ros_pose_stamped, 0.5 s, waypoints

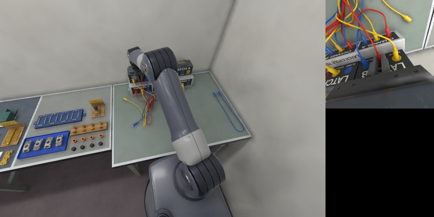R 709 153 138, 24 0 -97, 0 100 0, 11. Base. Camera 9 139 753, 56 -12 -82, -20 -98 0
pose: {position: {x: 0.7088, y: 0.1529, z: 0.1382}, orientation: {x: -0.003, y: 0.992, z: -0.002, w: 0.123}}
gripper: {position: 0.0113}
base: {forward: 0.0000, left: 0.0000, turn_left: 0.000}

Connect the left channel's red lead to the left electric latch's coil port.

pose: {position: {x: 0.7093, y: 0.1529, z: 0.1380}, orientation: {x: -0.002, y: 0.991, z: -0.001, w: 0.135}}
gripper: {position: 0.0243}
base: {forward: 0.0008, left: 0.0001, turn_left: -0.001}
